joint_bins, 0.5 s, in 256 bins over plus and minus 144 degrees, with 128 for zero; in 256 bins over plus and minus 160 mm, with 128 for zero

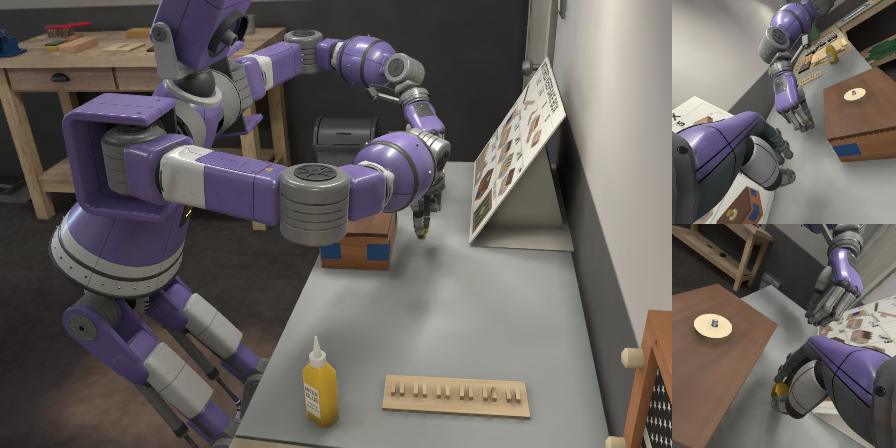R joints 115 21 -93 90 101 -51 -25, 484 88 913, 0 0 -100, 1 100 0, 18, tips 15 29 124, 25 60 126, 7 62 125, -10 41 59. L joints 127 78 -101 110 119 -47 -40, 477 239 973, 8 -15 -99, -49 85 -17, 14, tips 15 -32 125, 24 -61 125, 7 -61 125, -10 -40 66. Torso joints 396. Base. Camera 587 -1032 1507, -21 86 -46, 98 21 -6

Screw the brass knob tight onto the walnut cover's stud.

130 128 128 128 130 128 128 8 128 128 128 128 128 128 128 128 128 128 129 127 128 128 128 128 128 128 128 37 128 128 128 128 128 128 128 128 128 128 128 128 128 128 128 128
